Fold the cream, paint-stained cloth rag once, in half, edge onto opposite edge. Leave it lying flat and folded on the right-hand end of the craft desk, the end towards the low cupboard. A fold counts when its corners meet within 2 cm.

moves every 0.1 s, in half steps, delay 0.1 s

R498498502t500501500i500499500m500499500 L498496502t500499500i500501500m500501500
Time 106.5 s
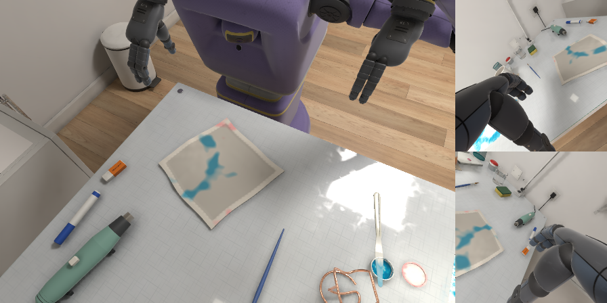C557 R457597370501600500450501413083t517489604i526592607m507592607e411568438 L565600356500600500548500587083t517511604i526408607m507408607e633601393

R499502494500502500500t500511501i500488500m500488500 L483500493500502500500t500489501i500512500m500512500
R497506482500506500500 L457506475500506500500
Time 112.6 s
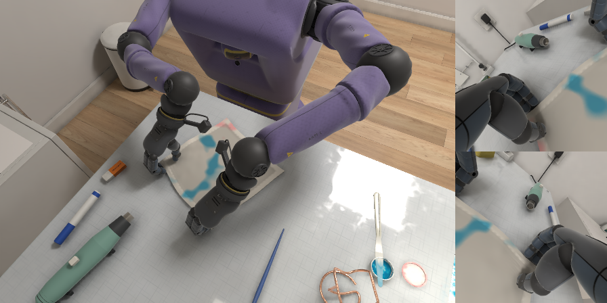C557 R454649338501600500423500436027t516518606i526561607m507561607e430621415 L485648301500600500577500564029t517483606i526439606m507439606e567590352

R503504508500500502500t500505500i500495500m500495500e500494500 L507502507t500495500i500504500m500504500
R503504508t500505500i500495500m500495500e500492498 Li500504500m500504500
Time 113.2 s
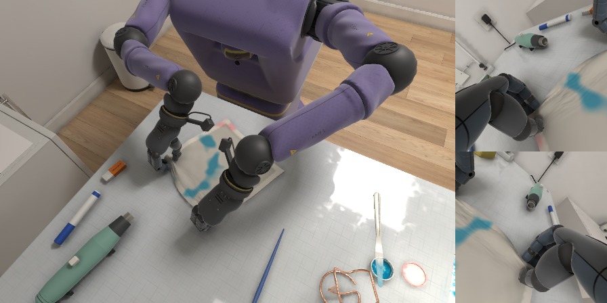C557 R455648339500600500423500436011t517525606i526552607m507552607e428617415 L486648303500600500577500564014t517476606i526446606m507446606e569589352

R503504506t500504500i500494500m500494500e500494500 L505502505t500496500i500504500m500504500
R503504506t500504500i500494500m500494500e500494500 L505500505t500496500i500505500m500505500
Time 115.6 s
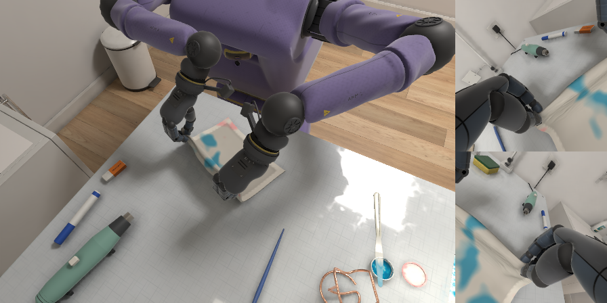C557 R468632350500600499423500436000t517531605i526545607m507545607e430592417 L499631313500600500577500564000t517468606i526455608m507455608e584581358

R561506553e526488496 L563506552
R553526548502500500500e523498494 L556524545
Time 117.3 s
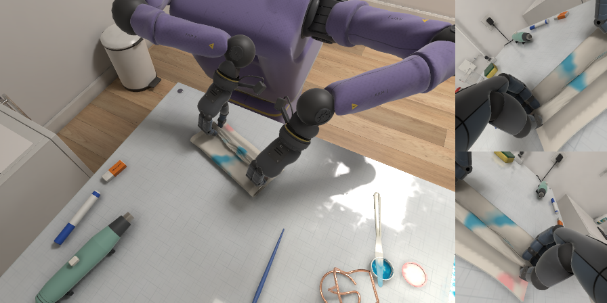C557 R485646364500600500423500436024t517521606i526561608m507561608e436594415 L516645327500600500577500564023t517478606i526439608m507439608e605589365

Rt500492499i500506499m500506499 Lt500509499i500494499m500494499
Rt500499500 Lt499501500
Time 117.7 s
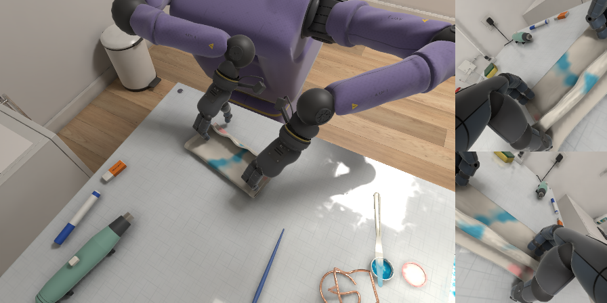C557 R484646364500600500423500436062t517501605i526579606m507579606e436594415 L516645327500600500577500564063t517499606i526421606m507421606e605589365

R498496502 Lt500499500
R498494502 L498496502t500498500i500503500m500502500
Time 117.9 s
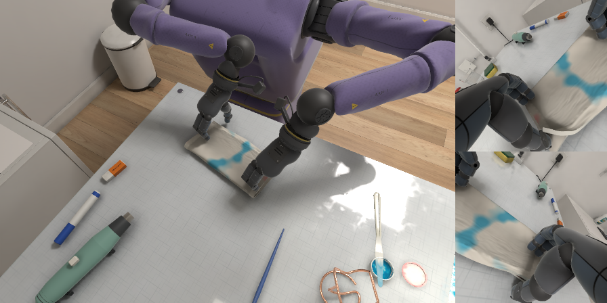C557 R484646363500600500423500436061t517502605i526578606m507578606e436594415 L516645327500600500577500564061t516498606i526421606m507421606e605589365

Lt500494500i500506500m500504500
R500496502 L500494502t500492500i500507500m500504500
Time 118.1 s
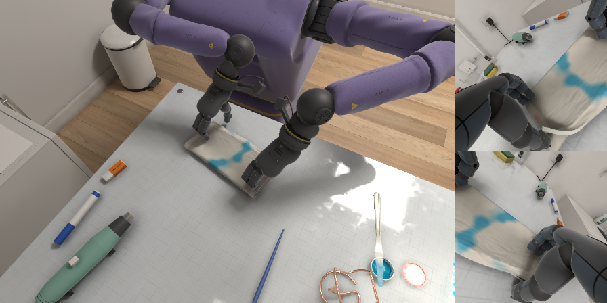C557 R484646363500600500423500436060t517502605i526578606m507578606e436594415 L516645327500600500577500564060t517498606i526422606m507422606e605589365

Lt500494500m500503500
R505496505502500498500 L503494506502500498500i500504500m500503500
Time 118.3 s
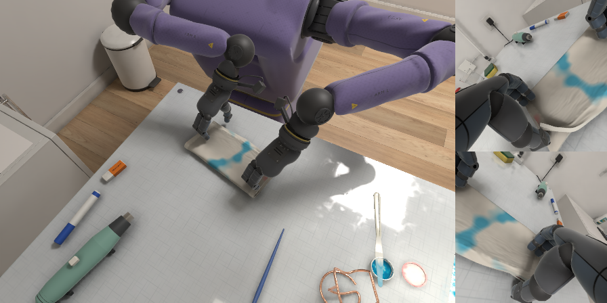C557 R484645363500600500423500436060t517502605i526578606m507578606e436594415 L516645327500600500577500564053t517494606i526425606m507425606e605589365

R508494511503500495500 L508494511503500493500i500504500
R515492516509500490500 L514494514508500488500m500502500
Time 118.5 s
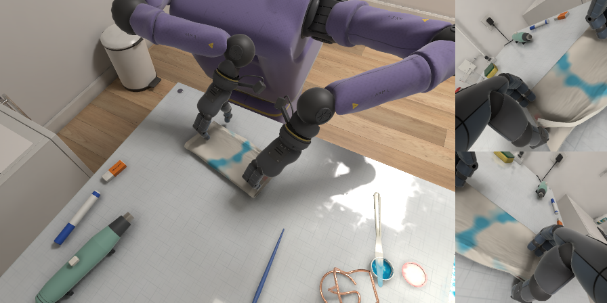C557 R485645364501600501423501436060t517502605i526578606m507578606e436594415 L516644327501600501577499564048t517491606i526427606m507427606e605589365

R519492519512500486500 L519492519512500486500t500507500i500494500m500494500
R524492520513500484500e500502500 L524490522513500484500
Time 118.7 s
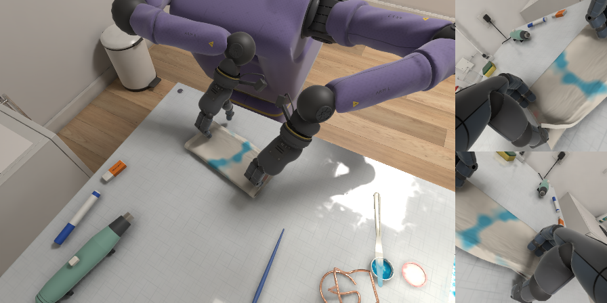C557 R486645365504600504423505436060t517502605i526578606m507578606e436594415 L518644328504600503577494564046t517491606i526429606m507429606e605588365

R526488524513500482500e500490502 L526486524513500482500
R527484526513500482500e499484504 L528482524513500482500
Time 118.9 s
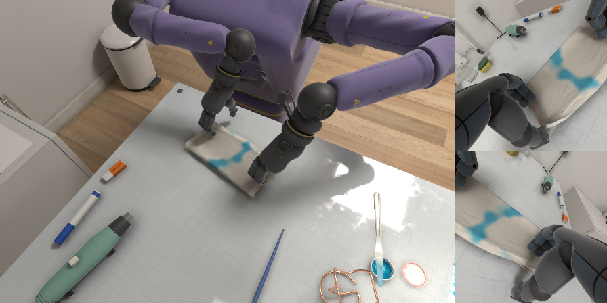C557 R489644367510599509424513437060t517502605i526578606m507578606e436595415 L520644331510599509576487563055t517495606i526425606m507425606e605587365

R522478523515500483500e499486504 L524478522513500484500
R519466519514500486500e501480506 L519466519513500484500
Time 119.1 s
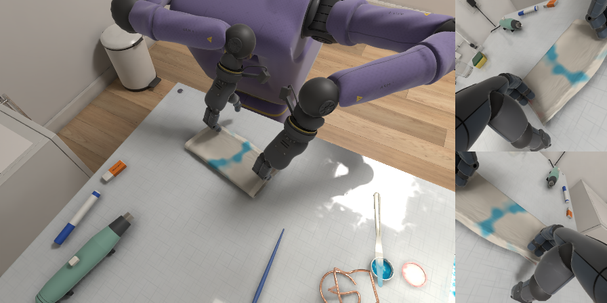C557 R492643370517598514425522438060t517502605i526578606m507578606e436593415 L524642333517598514575478562059t517497606i526423606m507423606e605586366

R515452516512500486500e504464510 L515450516512500484500
R508430511510500488500e507444517 L508428511510500486500
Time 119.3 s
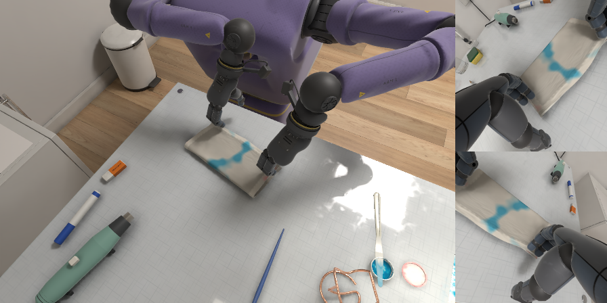C557 R495640372522596519426529439060t517502605i526578606m507578606e437590416 L526639335522596519574471561060t517498606i526422606m507422606e604584366

R503418506509500490500e508436523 L503416508509500490500
R501416504507500491500e510444523 L501414504507500491500e484482499
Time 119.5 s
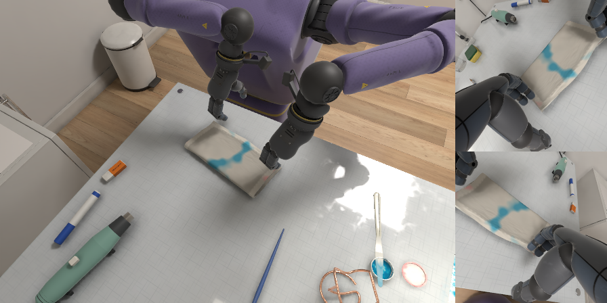C557 R496633373526594523428535440060t517502605i526578606m507578606e437584418 L527632336527594522572465560060t517498606i526422606m507422606e602581367

R500436502505500493500e509464517 L498436502505500493500e475476498
R498466502e507482507 L498468500
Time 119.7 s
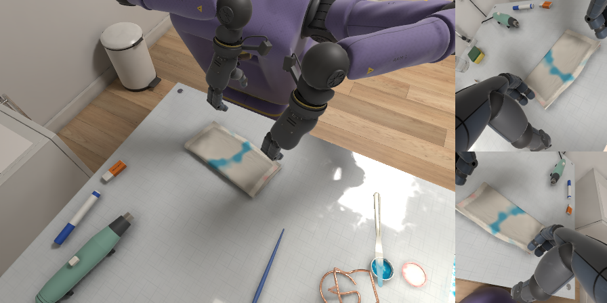C557 R496624373530592525429539441060t517502605i526578606m507578606e438577420 L527623337530592525571461559060t517498606i526422606m507422606e600578367

hold
hold
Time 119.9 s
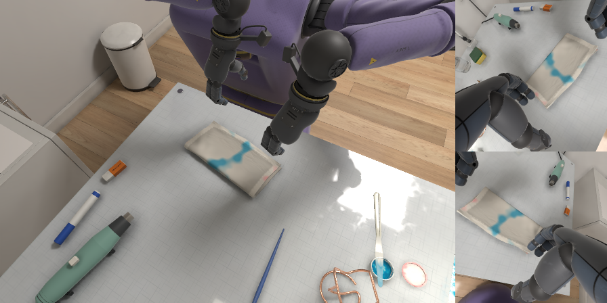C557 R496619373531591526430541442060t517502605i526578606m507578606e439575422 L527619336531591526570459558060t517498606i526422606m507422606e599576367

hold
hold
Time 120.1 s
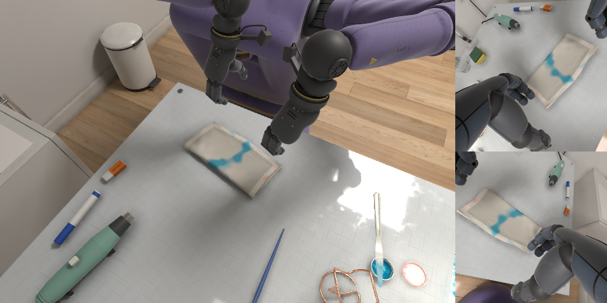C557 R496620373531591526430541442060t517502605i526578606m507578606e439575422 L527619336531591526570459558060t517498606i526422606m507422606e599576367

hold
hold
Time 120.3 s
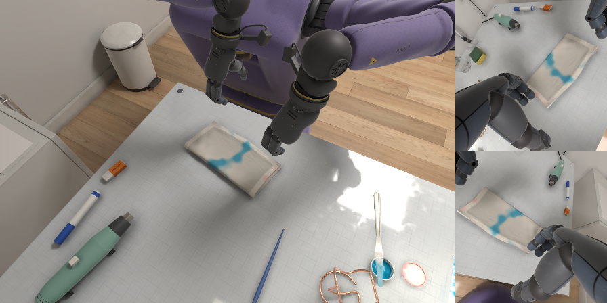C557 R496619373531591526430540442060t517502605i526578606m507578606e439575422 L527619336531591526570459558060t517498606i526422606m507422606e599576367

hold
hold
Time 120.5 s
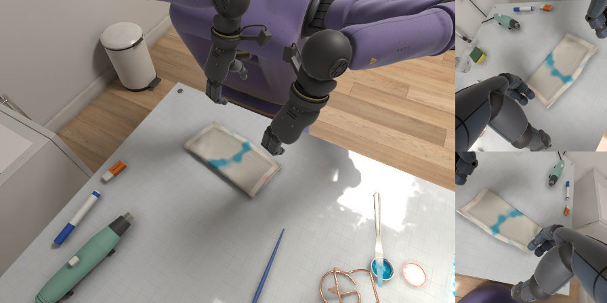C557 R496620373531591526430540442060t517502605i526578606m507578606e439575422 L527619336531591526570459558060t517498606i526422606m507422606e599576367

hold
hold
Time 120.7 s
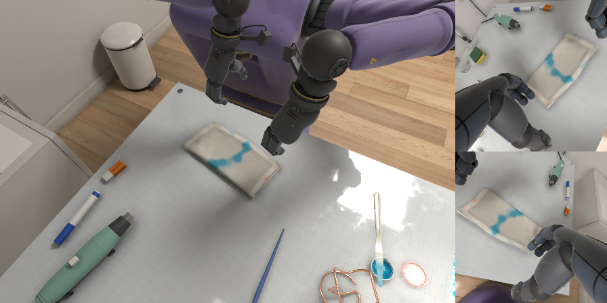C557 R496620373531591526429540442060t517502605i526578606m507578606e439575422 L527619336531591526570459558060t517498606i526422606m507422606e599576367

done
